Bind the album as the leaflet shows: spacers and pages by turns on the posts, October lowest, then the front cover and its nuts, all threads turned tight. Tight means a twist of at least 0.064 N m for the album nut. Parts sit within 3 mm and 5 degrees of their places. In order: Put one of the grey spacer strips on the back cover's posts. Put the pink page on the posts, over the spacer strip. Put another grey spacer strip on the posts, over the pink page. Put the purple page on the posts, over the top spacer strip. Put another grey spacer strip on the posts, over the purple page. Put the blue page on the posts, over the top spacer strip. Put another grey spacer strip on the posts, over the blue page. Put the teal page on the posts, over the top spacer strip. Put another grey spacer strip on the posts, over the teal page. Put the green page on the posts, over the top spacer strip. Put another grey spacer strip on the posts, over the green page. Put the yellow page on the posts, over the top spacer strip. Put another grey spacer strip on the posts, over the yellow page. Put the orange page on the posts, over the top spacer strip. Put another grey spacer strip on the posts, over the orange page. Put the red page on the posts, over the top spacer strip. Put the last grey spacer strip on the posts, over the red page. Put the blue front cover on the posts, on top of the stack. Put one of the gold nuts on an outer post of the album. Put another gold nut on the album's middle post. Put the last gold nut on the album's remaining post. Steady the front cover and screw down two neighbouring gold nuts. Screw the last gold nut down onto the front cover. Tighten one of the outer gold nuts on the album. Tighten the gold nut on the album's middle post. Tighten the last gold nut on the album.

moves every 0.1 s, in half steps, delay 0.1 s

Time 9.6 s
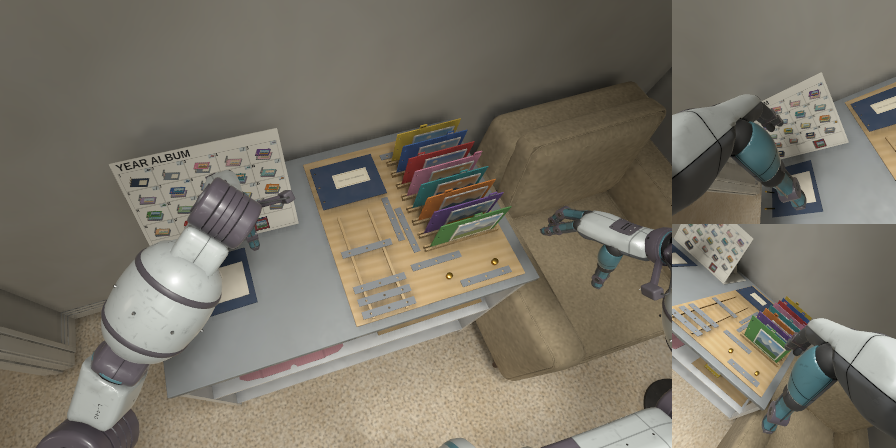C564 R625699328500600500450500587119t521486652i530630654m506630655e685729249 L447688346501600499550499413119t521514652i530370654m506370654e399684241

hold
R500494498e497506514 L500492498e503512510
R502480498e491510531 L502476496e509526525
R502464498e485504549 L502460498e520528536
R500456498500500500500e483492548 L502454498e524518535
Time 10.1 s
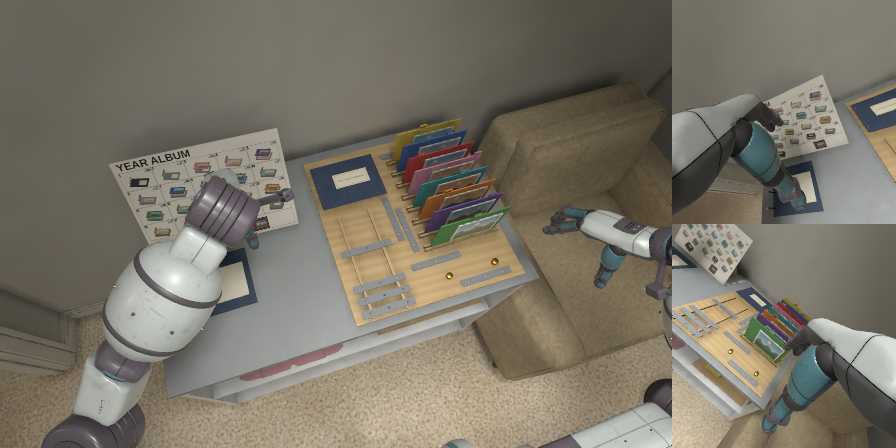C564 R625696328500600500450500587119t521486652i530630654m506630655e684730252 L448684345501600500550499413119t521514652i530370654m506370654e400687243

R500458498e488482533 L502458498e522504524
R500464500500500500500e492474517 L500464498e518496518
R498462500e492470515 L500464500e522496516
R498458502e492466517 L500460502e526496519
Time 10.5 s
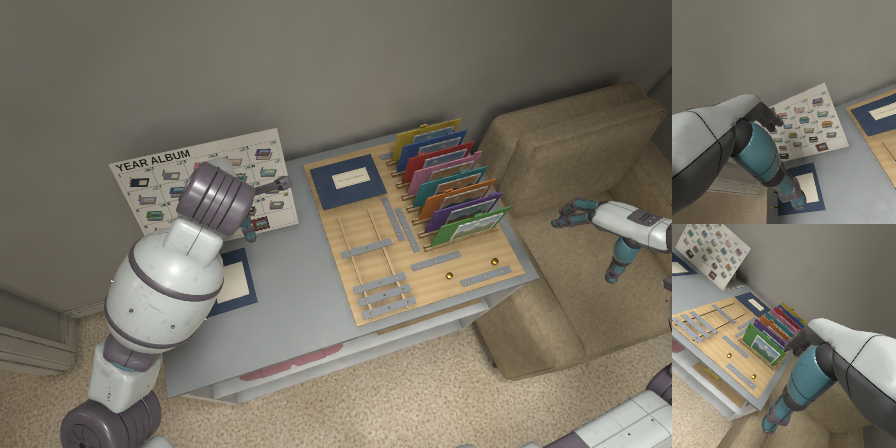C564 R625687328499600500450499587119t521486652i530630654m506630655e682727259 L448674345501600500550499413119t521514652i530370654m506370654e405688249

R498464504e492470515 L498468504e526498519
R500474504e493476511 L498478504e524504517
R498484504e493488511 L498488504e522512516
R498496502498500500500e493498511 L500500504
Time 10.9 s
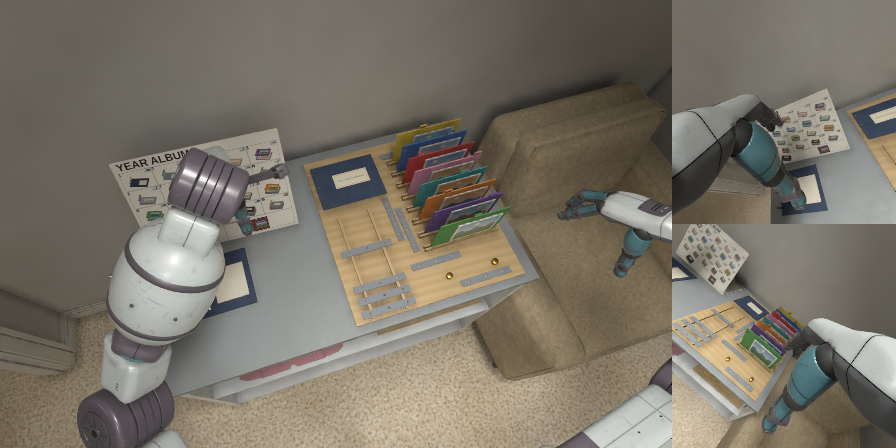C564 R625679328499600500450500587119t521486652i530630654m506630655e680721262 L448667346501600500549499413119t521514652i530370654m506370654e410688252

Re495504510
hold
L500498498
hold
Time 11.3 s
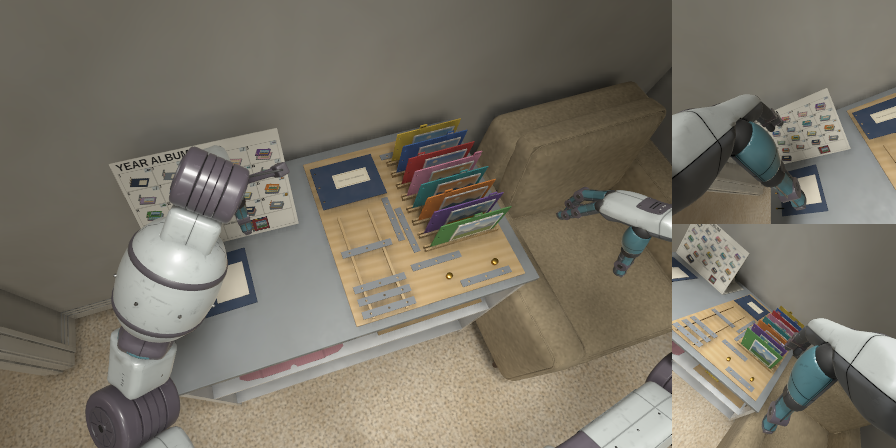C564 R625680329500600499450501587119t521486652i530630654m506630655e679721264 L447668346500600499550499413119t521514652i530370654m506370654e412690254

B500499498
B501494494
B503488488
B504481481
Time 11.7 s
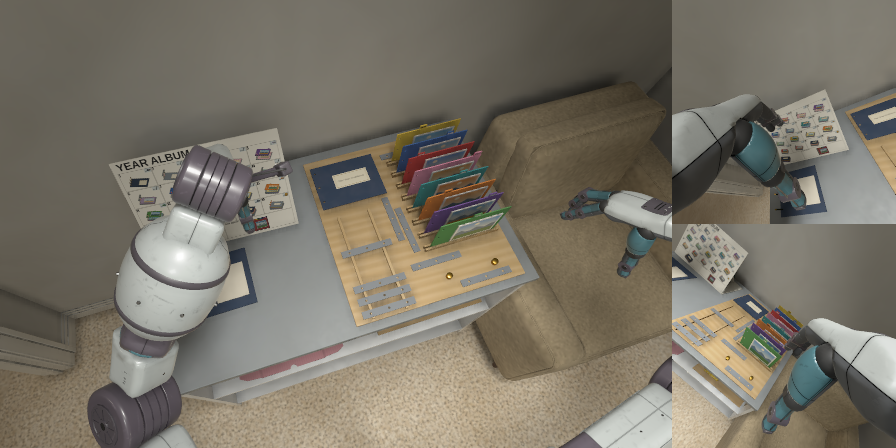C564 R627679328500600499451500587119t521486652i530630654m506630655e681721264 L450668347501600500549499413119t521514652i530370654m506370654e413689255

B505476474
B506471469
B507468466
B507466464
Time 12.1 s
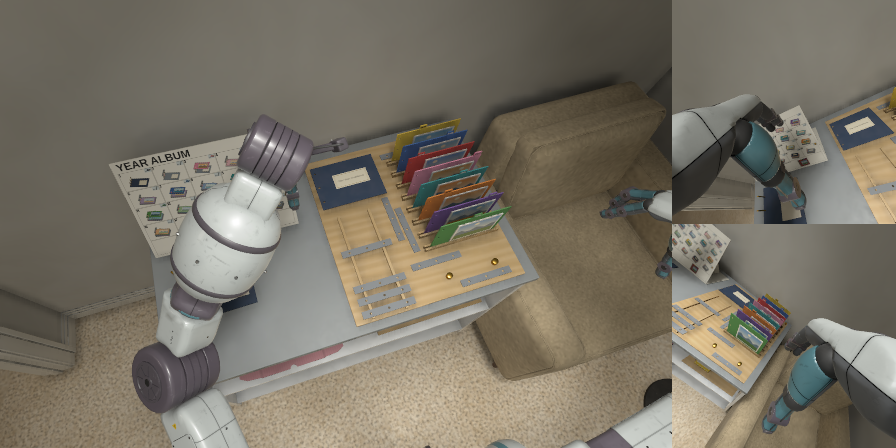C564 R649679328500600499458500591119t521486652i530630654m506630655e695721260 L474668362500600500541499409119t521514652i530370654m506370654e428689271

B507464463
B507464463
B507466464
B506469466
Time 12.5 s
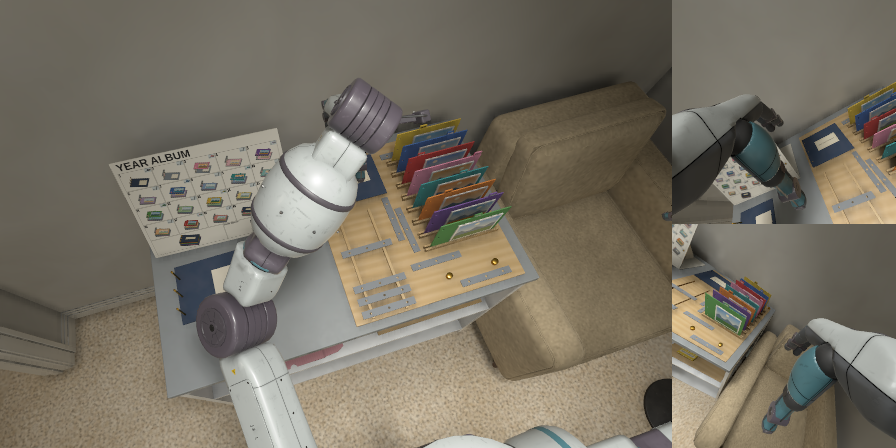C564 R679680325499600499469500595119t521486652i530630654m506630655e717721252 L509668378500600499531499405119t521514652i530370654m506370654e452689292

B506472470
B505477475
B504482481
B503488487
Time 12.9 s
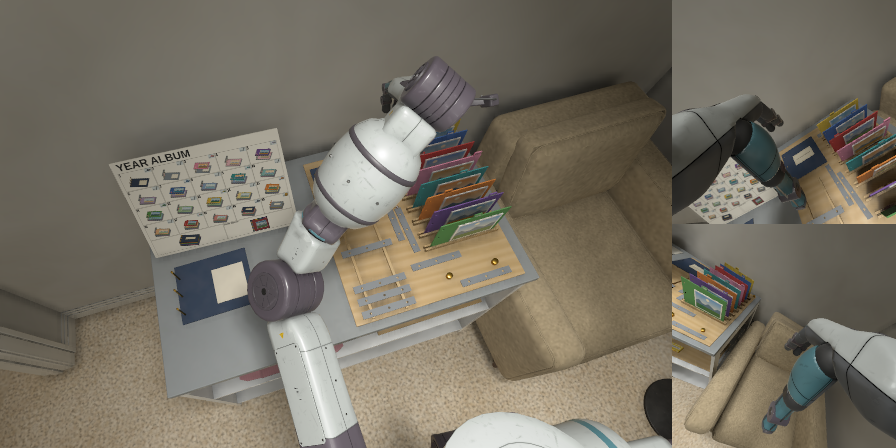C564 R702680320499600499477500597119t521486652i530630654m506630655e734721244 L536668387500600499523499403119t521514652i530370654m506370654e474689308

hold
hold
hold
hold
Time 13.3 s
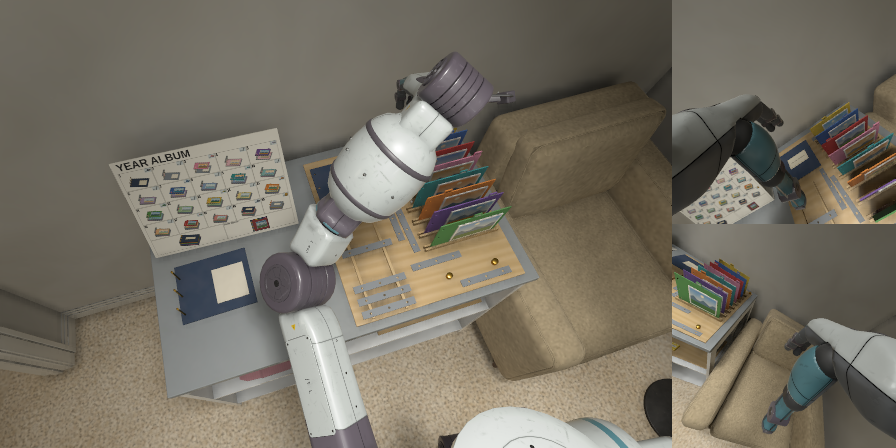C564 R705680319499600499478500598119t521486652i530630654m506630655e738721242 L541668389500600499522499402119t521514652i530370654m506370654e480689311

hold
hold
hold
hold
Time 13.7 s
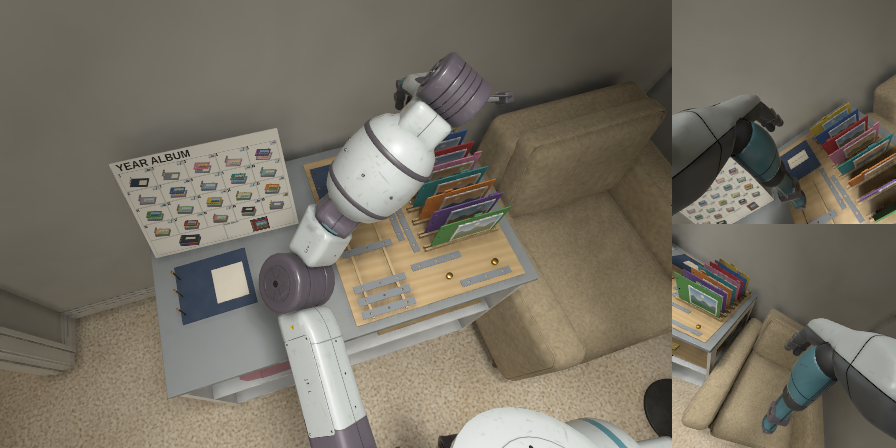C564 R705680319499600499478500598119t521486652i530630654m506630655e738721242 L541668389500600499522499402119t521514652i530370654m506370654e480689311

E501500
E515500
E542500
E573500
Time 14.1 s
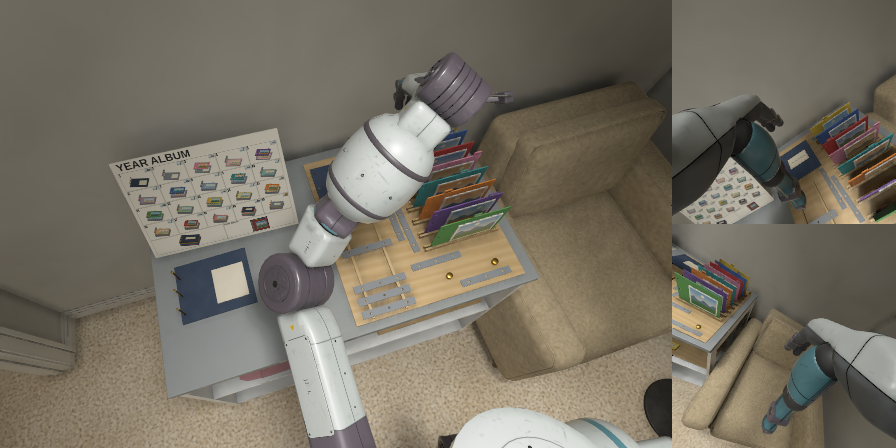C564 R705679319499600499478500598119t521486652i530630654m506630655e738721242 L541668389500600499522499402119t521514652i530370654m506370654e480689311

E592500
E590500
E566500
hold
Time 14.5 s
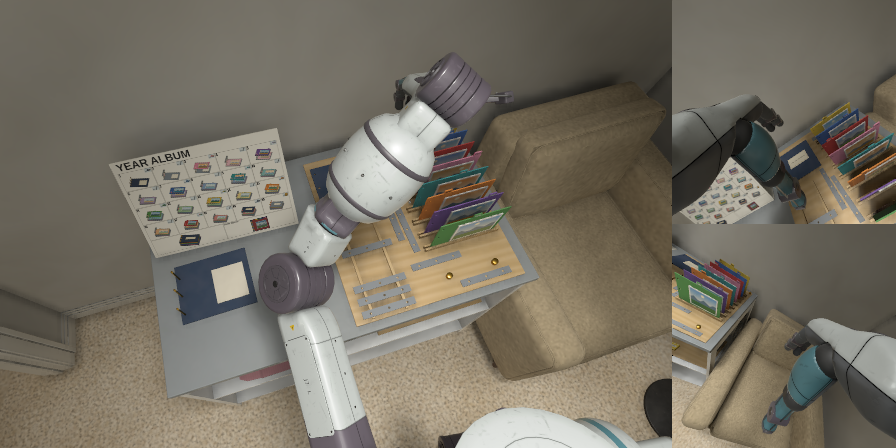C564 R705679319499600499478500598119t521486652i530630654m506630655e738721242 L541668389500600499522499402119t521514652i530370654m506370654e480689311

hold
hold
hold
hold
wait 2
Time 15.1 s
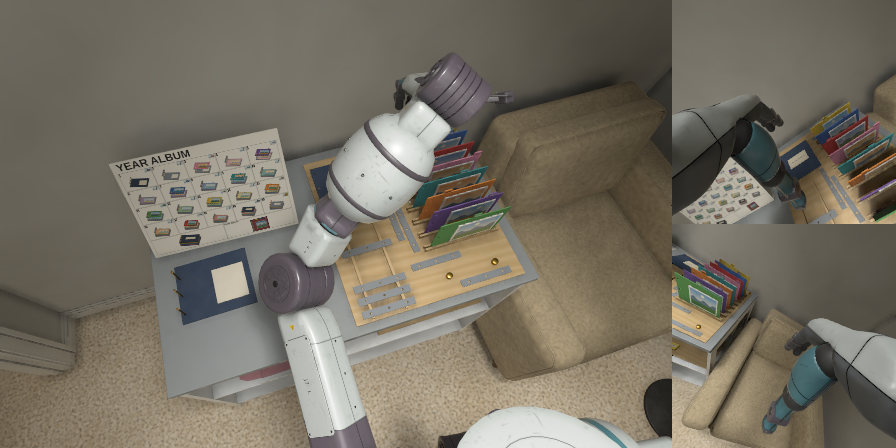C564 R705679319499600499478500598119t521486652i530630654m506630655e738721242 L541668389500600499522499402119t521514652i530370654m506370654e480689311

Le491486495
Le473468484
Le465456477
Re501500498 Le465450476
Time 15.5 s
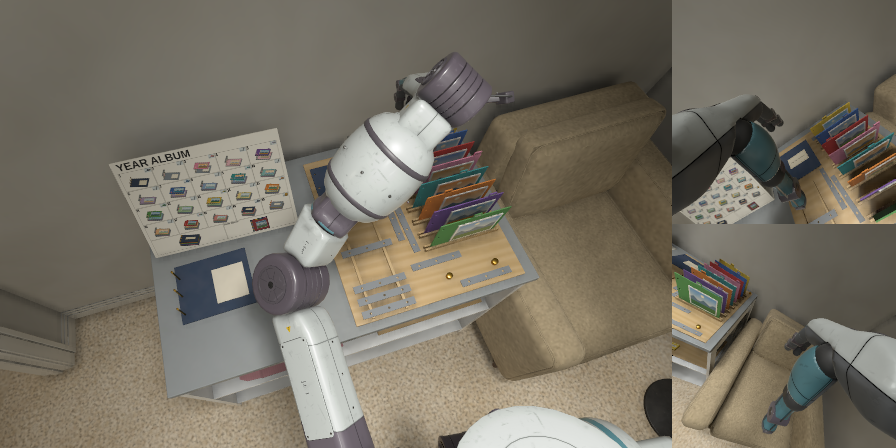C564 R705679319499600499478500598119t521486652i530630654m506630655e738721242 L541668389500600499522499402119t521514652i530370654m506370654e477686310

L500500500e468452474
Le474456476
L500498500
hold
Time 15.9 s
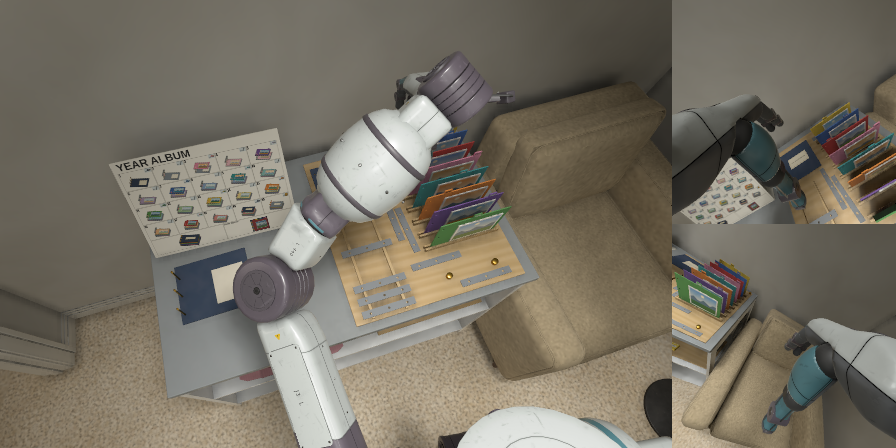C564 R705680319499600499478500598119t521486652i530630654m506630655e738721242 L541668389500600499522499402119t521514652i530370654m506370654e471676305

hold
hold
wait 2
R499502502
R497502503
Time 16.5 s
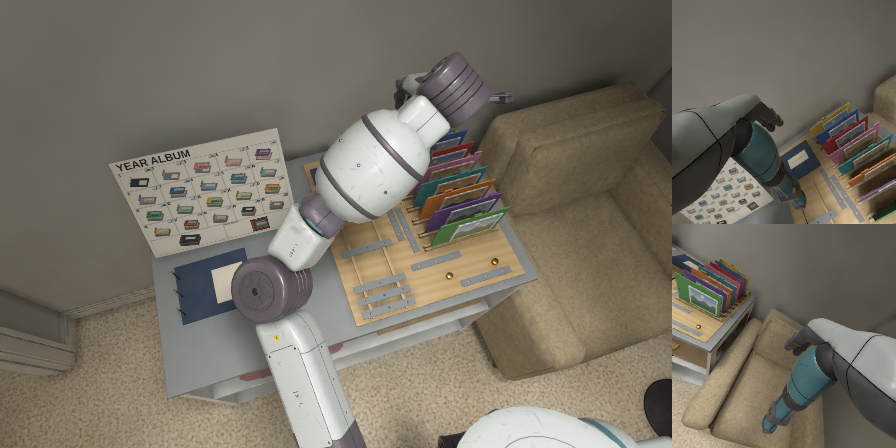C564 R705679319499600499478500598119t521486652i530630654m506630655e738721242 L541668389500600499522499402119t521514652i530370654m506370654e471675304

R496502505499498502500
R496502507
R495504509499498502500
R493506510499498504500e498506508
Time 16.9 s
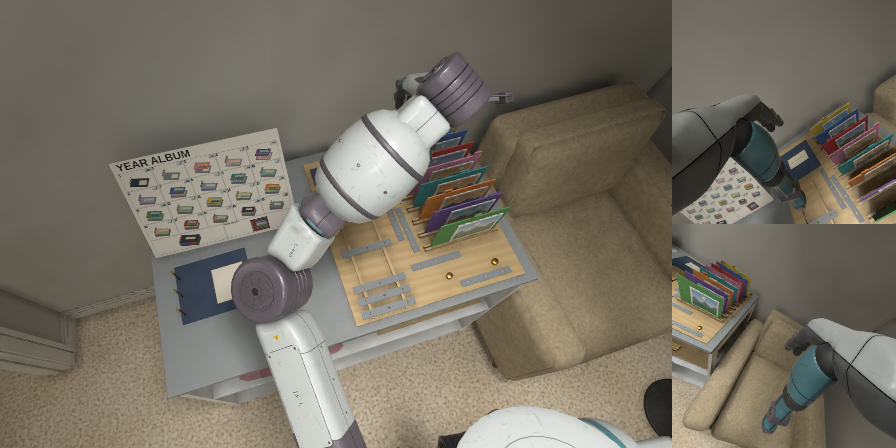C564 R704680321498600499477500597119t521486652i530630654m506630655e738721242 L541668389500600499522499402119t521514652i530370654m506370654e471675304

R492506512501498504500e497508510
R492506514501498504500e498506508
R489508516498496506500e498502506
R487506517500496506500e498504508
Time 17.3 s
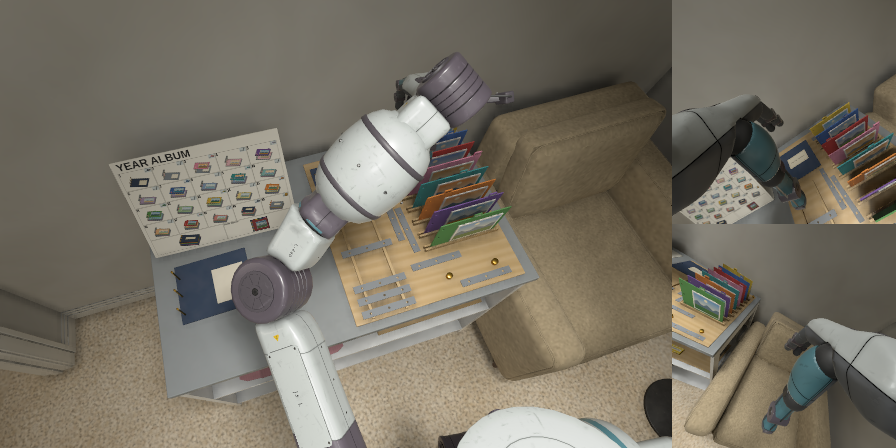C564 R702681323495600499475500597119t521486652i530630654m506630655e738722243 L541668389500600499522499402119t521514652i530370654m506370654e470675304

R487508517500496506500e497506510
R486510519500496506500e497506512
R484510520498496506500e497504512
R481510522498496508500e497504512
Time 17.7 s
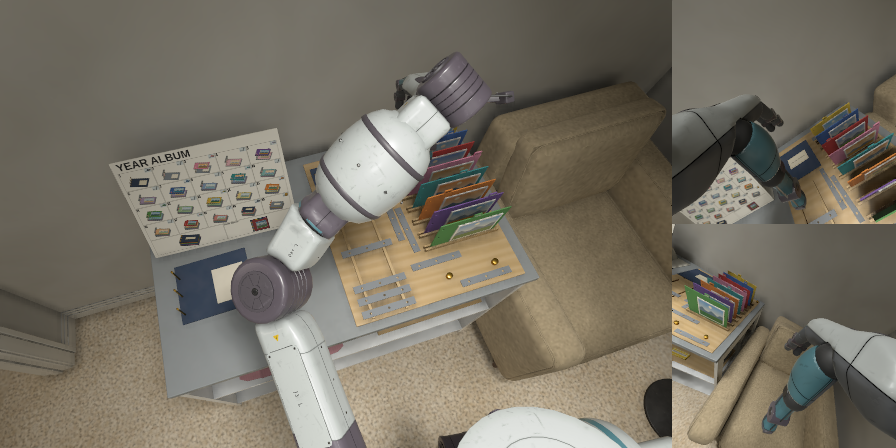C564 R699683327491600498472499596119t521486652i530630654m506630655e737722245 L541668389500600499522499402119t521514652i530370654m506370654e470675304

R481510524500496508500e497506512
R478510525500496508500e496506513
R478510525500496508500e496506513
R476510526500494508500e496504513
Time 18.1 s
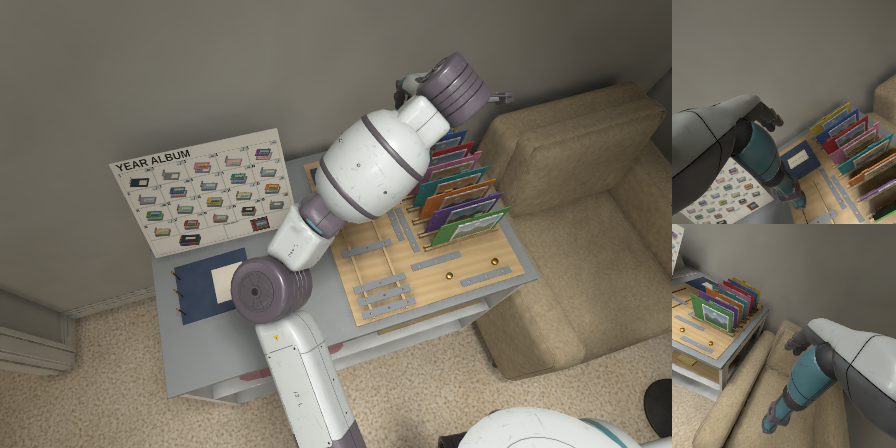C564 R694685332486599496469499595119t521486652i530630654m506630655e737723248 L541668389500600499522499402119t521514652i530370654m506370654e470675304

R476512526499494510500e496506513
R475510528499496510500e496504515
R473510530499496510500e495504517
R471510529499494510500e495504517
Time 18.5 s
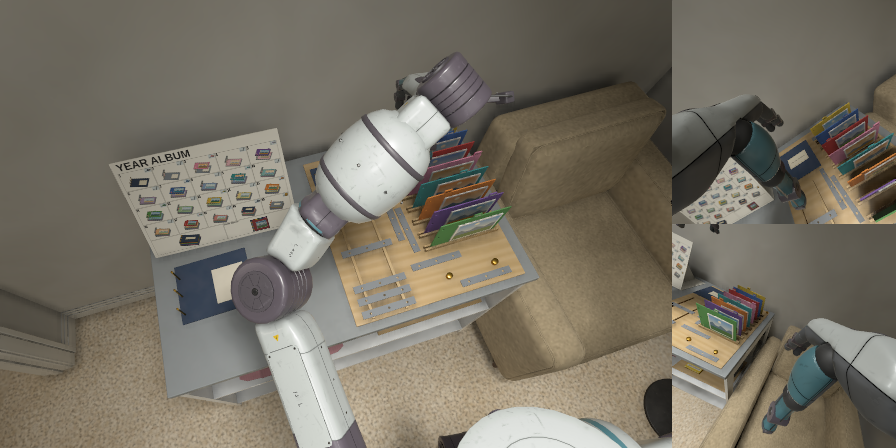C564 R689687338479598495466498594119t521486652i530630654m506630655e736724251 L541668389500600499522499402119t521514652i530370654m506370654e470675304

R469510529499494510500e495504517
R469510529497496512500e495502517
R469510529497496512500e495502517
R466510530499496512500e492506521
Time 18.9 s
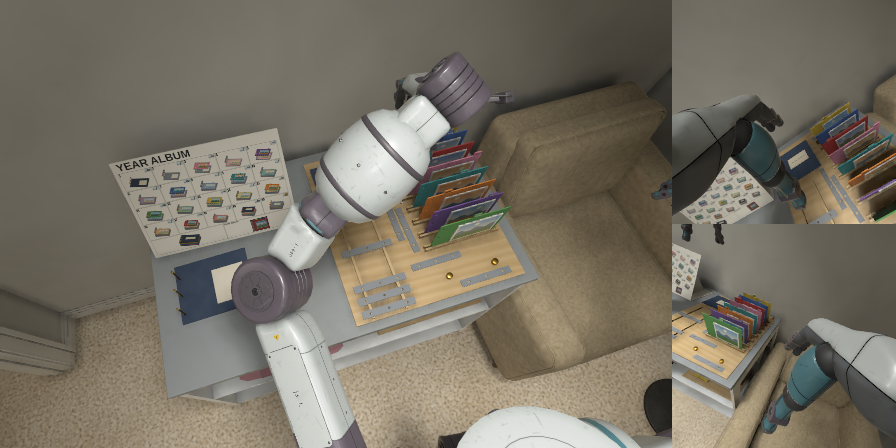C564 R682689344472596491462497593119t521486652i530630654m506630655e735723255 L541668389500600499522499402119t521514652i530370654m506370654e471675304

R466510530499496510500e491506523
R465508529499494510500e495500517
R465510529497496512500e495500517
R466508530497496512500e491504523
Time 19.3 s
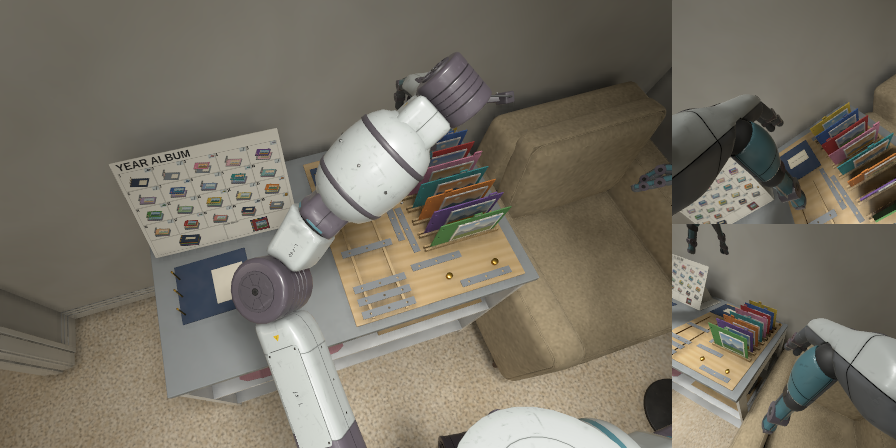C564 R674691350466593489459496591119t521486652i530630654m506630655e734723259 L541668389500600499522499402119t521514652i530370654m506370654e470675304

R465506529497496512500e491504523
R463508529497498512500e492504521
R465508529497498512500e493502519
R465506527497498512500e493500519
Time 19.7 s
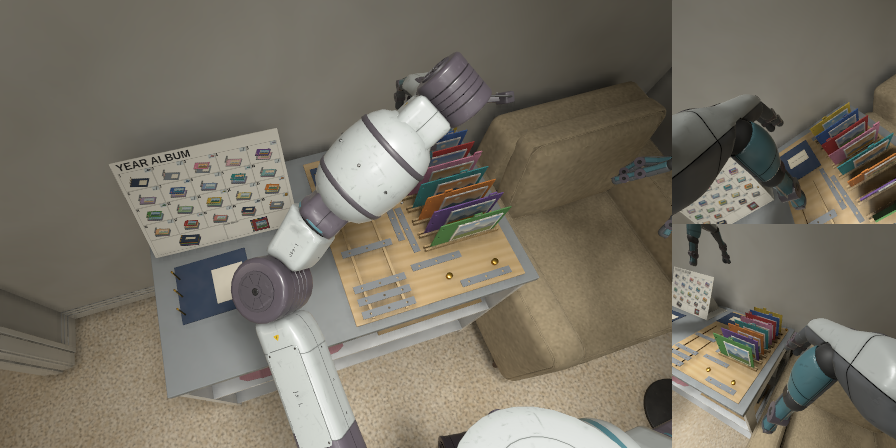C564 R667692356459590485457496590119t521486652i530630654m506630655e732722263 L541668389500600499522499402119t521514652i530370654m506370654e471675304

R465506527497498510500e493500519
R465506527497498510500e493498519
R467506528497500512500e496492513
R470506527497500512500e497492512
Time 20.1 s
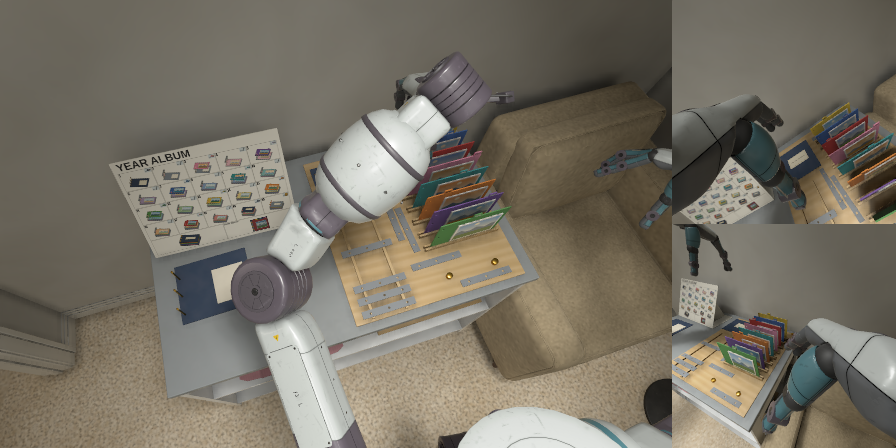C564 R659694362453586481456495590119t521486652i530630654m506630655e731721267 L541668389500600499522499402119t521514652i530370654m506370654e470675304

R470506525497500510500e497488510
R470506525495500509500e497484510
R470506525495502509500e497486510
R474506526495502509500e498486508
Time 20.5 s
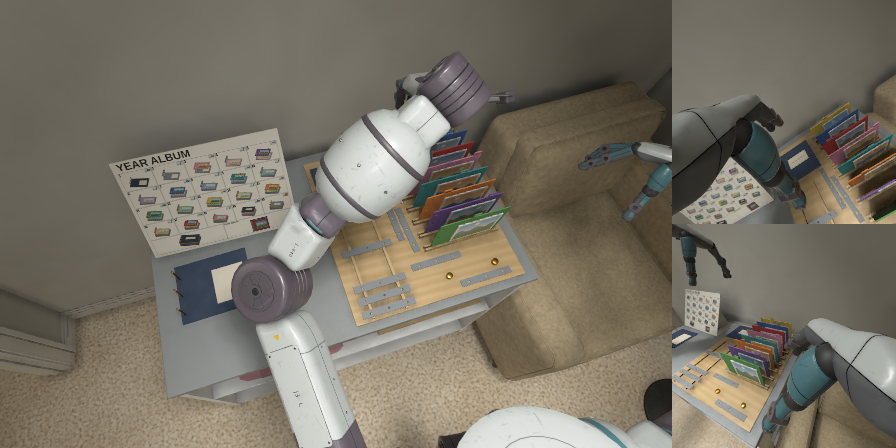C564 R652695367447582478456496590119t521486652i530630654m506630655e730719271 L541668389500600499522499402119t521514652i530370654m506370654e471675304

R476506524497502510500e498484506
R477506523498502508500e498486506
R477506521496504507500e498486506
R479504521496504507500e498484506
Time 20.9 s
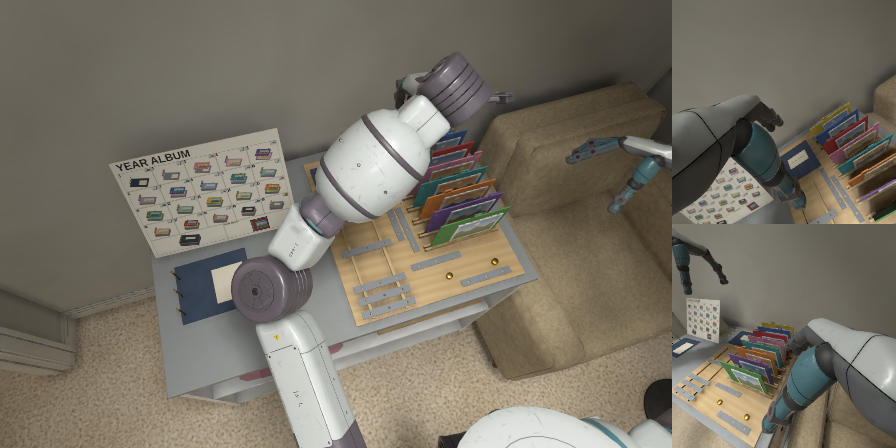C564 R647696372442578476457496590119t521486652i530630654m506630655e729716273 L541668389500600499522499402119t521514652i530370654m506370654e471675304

R481504522496504507500e499486504
R484506520496504507500e499488504
R484506520496504507500e499486504
R486506519496504505500e499486502
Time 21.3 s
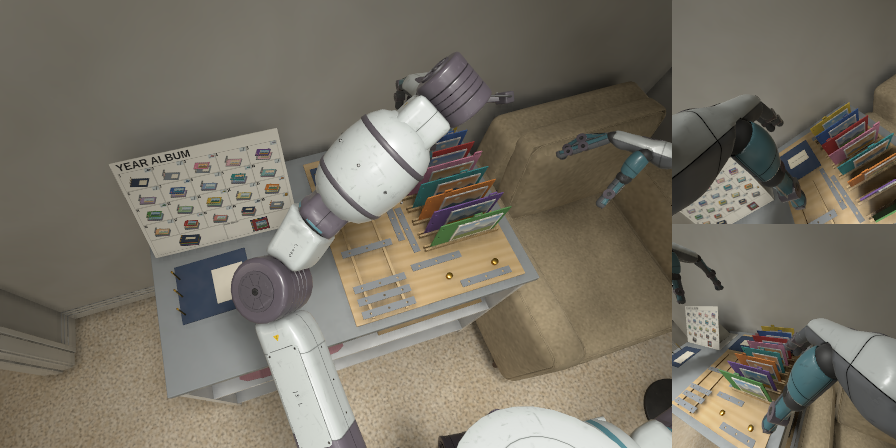C564 R643697376438574475460497591119t521486652i530630654m506630655e728713275 L541668389500600499522499402119t521514652i530370654m506370654e470675304

R489504518496504505500e499486502
R491506518496504505500e499486502
R493504519498504506500e500490500
R493506517498504506500e499490502
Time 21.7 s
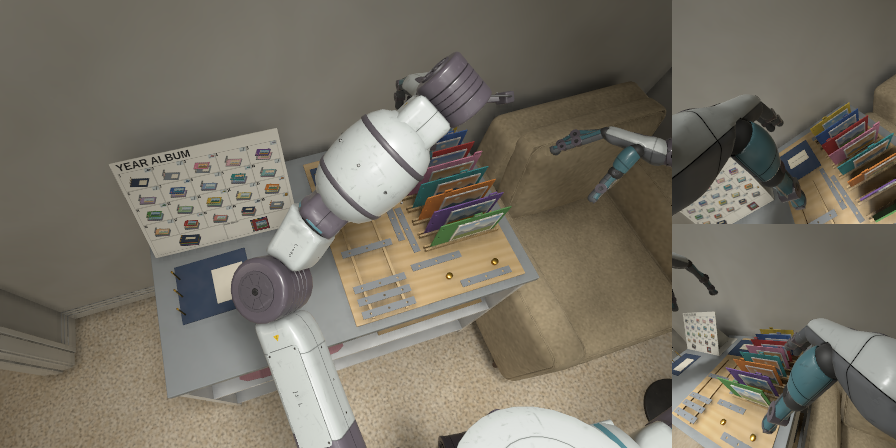C564 R640698380434571474462498592119t521486652i530630654m506630655e727710276 L541668389500600499522499402119t521514652i530370654m506370654e471675304

R493506517497506503500e500490500
R496504515497506503500e499490502
R496504515497506503500e500490500
R498504514497504503500e500490500
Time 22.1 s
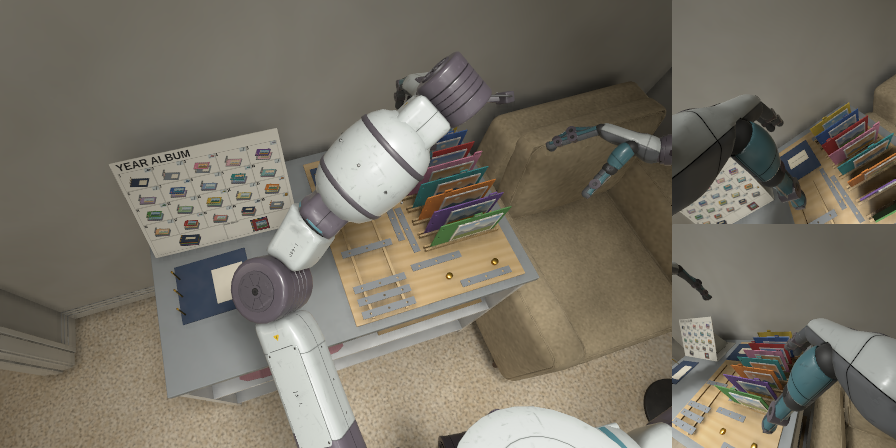C564 R639699384431568475465499594119t521486652i530630654m506630655e727708277 L541668389500600499522499402119t521514652i530370654m506370654e471675304

R499504512499504504500e500490500
R499504512499504504500e500492500
R499504510497504503500e499494502
R499504510498504501500e499492502
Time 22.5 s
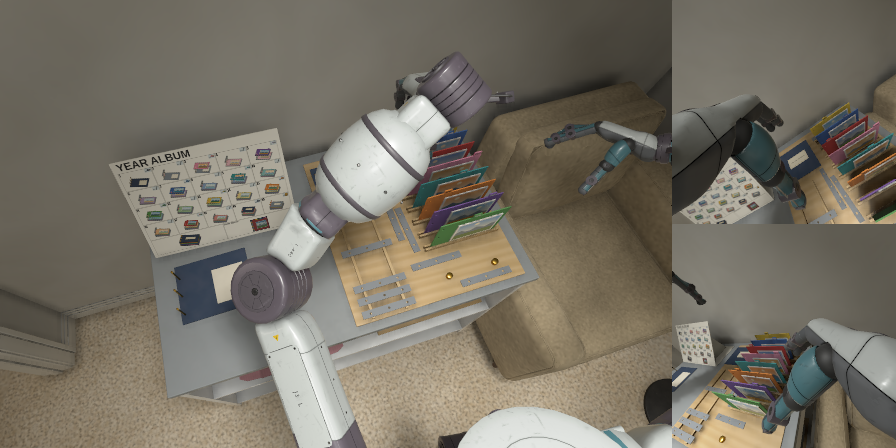C564 R638699387429566476468500595119t521486652i530630654m506630655e727706277 L541668389500600499522499402119t521514652i530370654m506370654e470675304

R499504510499504502500e500494500
R500502508499504502500e500494500
R502504507e500496500
R502502507499502502500e500494500
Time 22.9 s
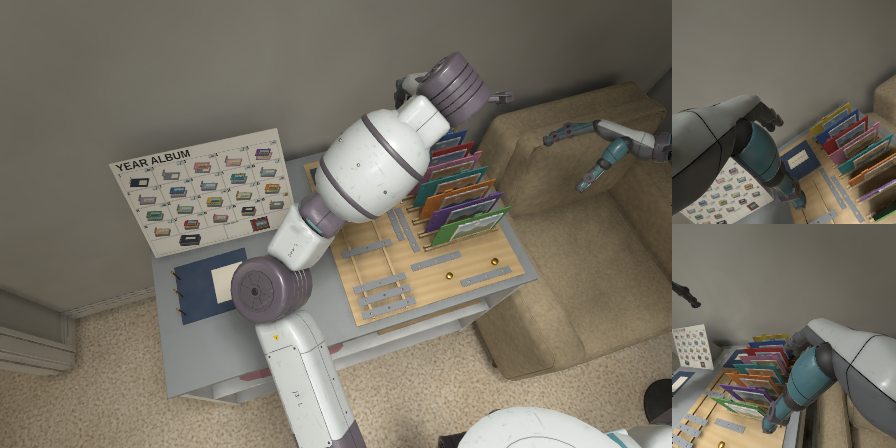C564 R638700389427565477470501596119t521486652i530630654m506630655e727705277 L541668389500600499522499402119t521514652i530370654m506370654e470675304

R501502504499502502500e502492499
R501502504499502502500
R501500502
R501500502500502500500
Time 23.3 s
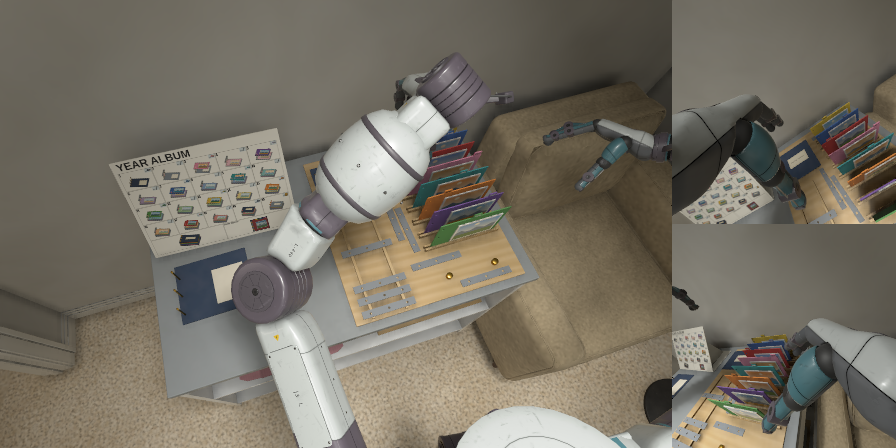C564 R639700390426564477472501596119t521486652i530630654m506630655e727704277 L541668389500600499522499402119t521514652i530370654m506370654e471676304

hold
hold
hold
R495504505498500501500t500502501i500498501m500498500 L497512497t500498501i500502501m500502500e484486489
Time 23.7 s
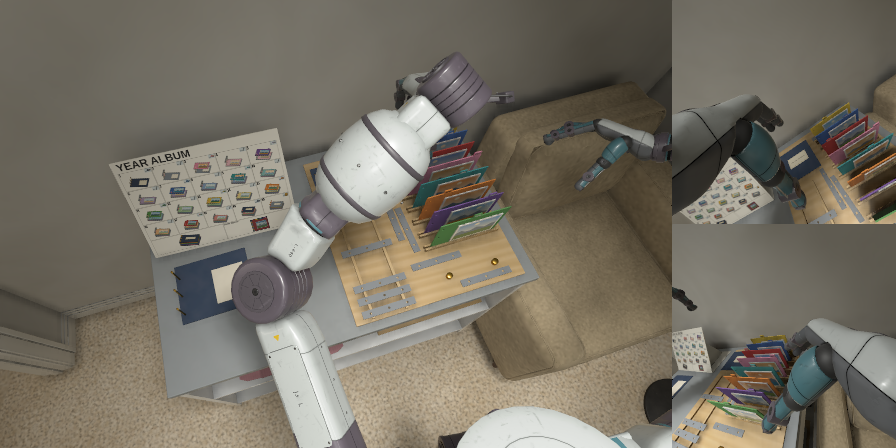C564 R639700390426564478472501596119t521486652i530630654m506630655e727704277 L541668389500600499522499402119t521514652i530370654m506370654e471675304

R491510510499500504500t500505501i500495501m500494500 L493522494t500495501i500505501m500506500e470486481
R487512511499500504500t500508501i500492501m500491500 L488528490t500492501i500508501m500509500e469500485
R488514513499500504500t500510501i500491500m500490500 L489534488t500490501i500509500m500510500e475514493
R487514517498500506500t500510500i500490500m500490500 L487540486500498500500t500490500i500510500m500510500
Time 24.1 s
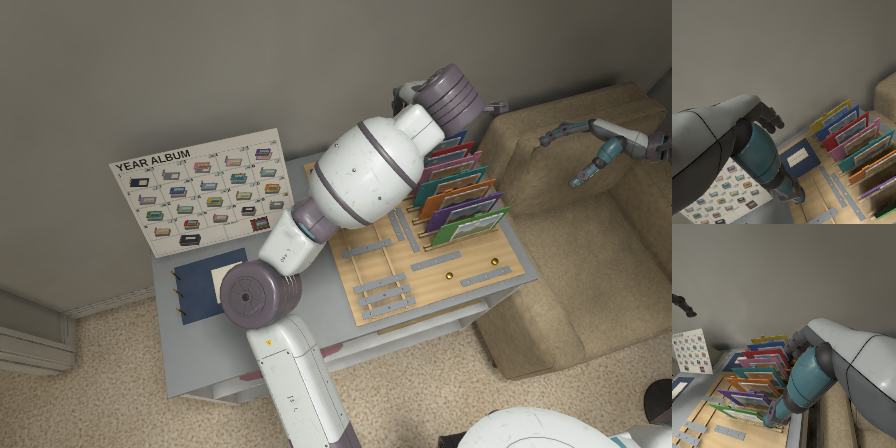C564 R637702392425562477472501596109t522493653i530622655m506623654e726704278 L540673387500600499522499402109t522507653i530378655m506377654e466674302

R484518518498500506500t500511500i500490500m500489500 L485546485t500490500i500510500m500511500
R480520517498498506500t500510500i500490500m500489500 L484552483t500490500i500510500m500511500
R478522519498500508500t500511500i500490500m500489500 L482554482500498500500t499489500i500510500m500511500
R477522521498500508500t500511500i500489500m500489500 L482556482t500489500i500511500m500511500
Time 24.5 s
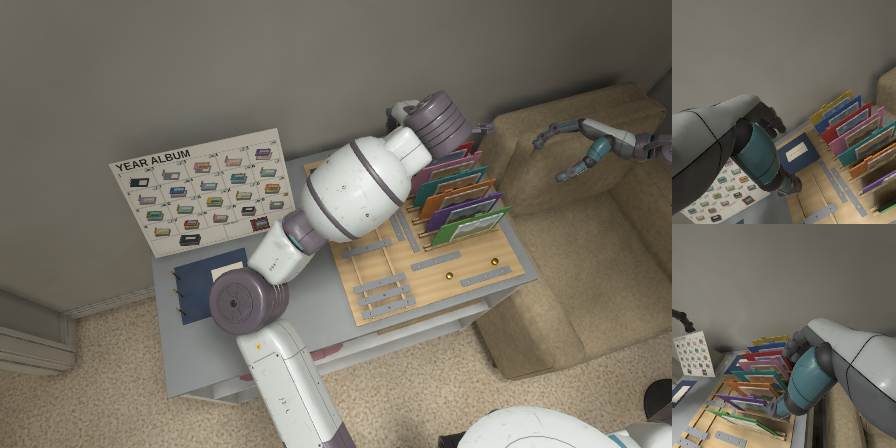C564 R633706396422558476471501596082t522506653i530609655m506609654e724705281 L537683384500600500523500403082t522494653i530391655m506391654e460680300

R479524523498500508500t500510500i500489500m500489500 L484556483t500490500i500511500m500511500
R476524524497500510500t500510500i500489500m500489500 L485556481498498499500t500490500i500511500m500511500e468532487
R476526524497500510500t500509500i500489500m500489500 L483556480t500491500i500511500m500511500e467530484
R476526524499500510500t500509500i500489500m500489500 L481558480500498500500t500491500i500511500m500511500e469532485
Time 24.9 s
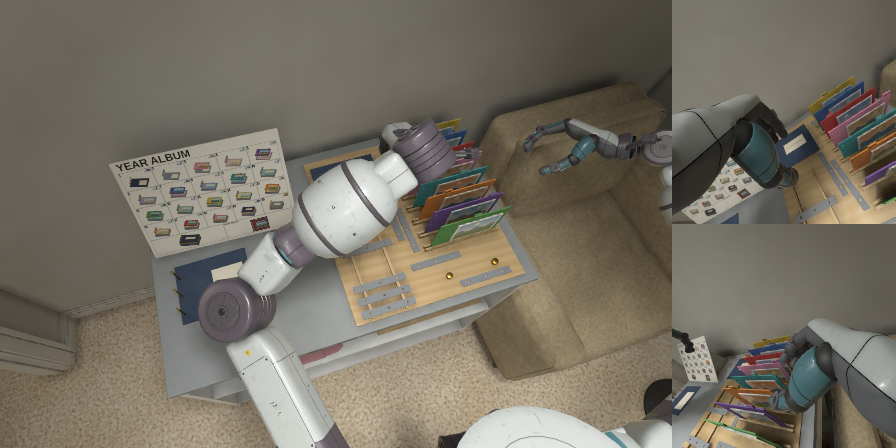C564 R628711401419552474471502596055t522519653i530595655m506595655e722707286 L533695380500600500524500403056t521481653i530405655m506405654e453688298

R474528524498500508500t500509500i500489500m500489500 L482558482t500491500i500511500m500511500e471534485
R474526526498500508500t500510500i500489500m500489500 L482558482t500490500i500511500m500511500e470534483
R474526526497500510500t500510500i500489500m500489500 L483558480499498498500t500490500i500511500m500511500e473532484
R474526526497500510500t500511500i500494500m500495500 L483558480t500489500i500506500m500505500
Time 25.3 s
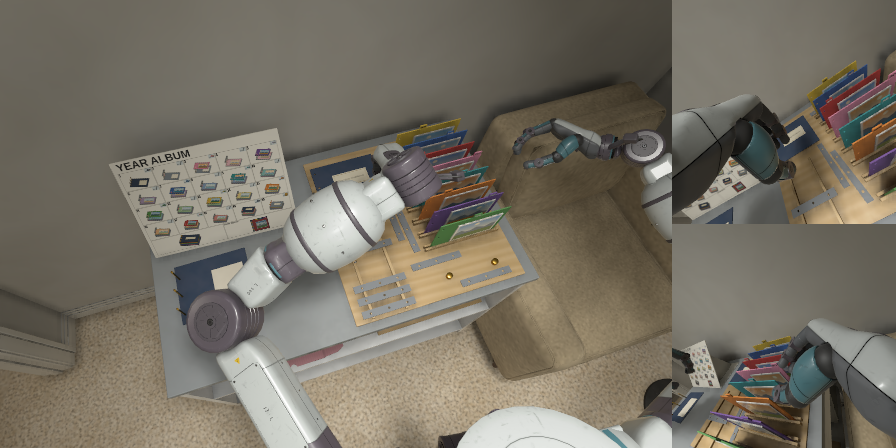C564 R622716406416547473470501595030t522531653i530581655m506581655e719710291 L529708375500600500525500403030t521470654i530419655m506419655e446695294

R476524524497500510500t500506500 L482556482500498500500t500493500
R475526522498500508500t500506498i500494498m500497499 L482558482t500494498i500506498m500503499
R477524523500500508500t500501500i500498500m500498500 L483556480t500499500i500502500m500502500
R477524521500500508500t500503500i500499500m500498500 L483558480500498500500t500498500m500502500
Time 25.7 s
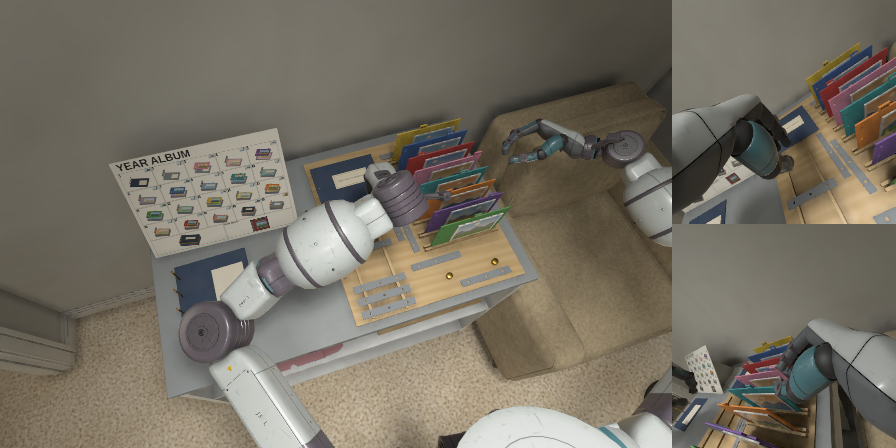C564 R617721411413541472470501595015t522540653i530574654m506576654e715714296 L526720371500600500526500404014t522460653i530426654m506424654e440703291

R479522521498500508500t500507498i500496499m500498499 L483558480t500493498i500503499m500501499e477526479
R482520520498500508500t499500500i500501500m500499500 L483558480t499500500i501500500m500501500
R483516516498500506500t500499500i500501500 L483556480500498500500t500499500i500501500
R485516515498500506500 L483558480t501494499i500504499m500502500
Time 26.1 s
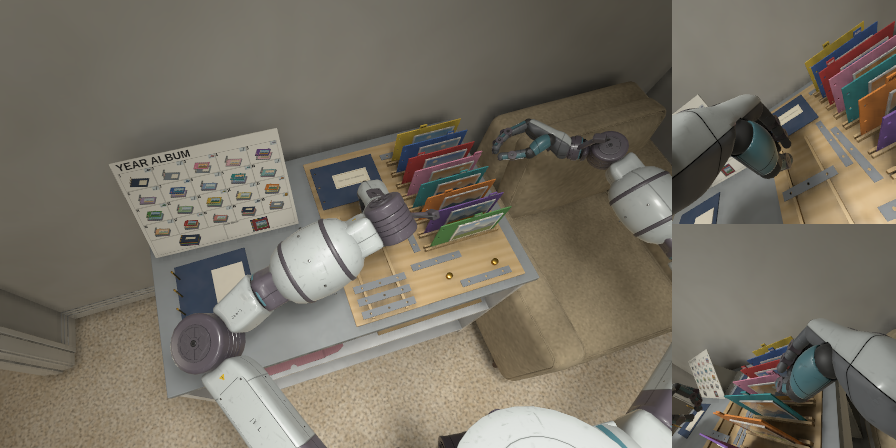C564 R613725415411536471469500595010t521543652i530573654m506574654e711717300 L522732367500600500527500404011t521457652i530427654m506425654e434709286

R486512513e486522513 L482554482t500501501i500499500m499500500
R489514509499500504500e490524507 L484554483498498499500t500502501m500499500
R491510510499500504500e490520505 L484552483
R493508509499500504500e490520507 L488544484
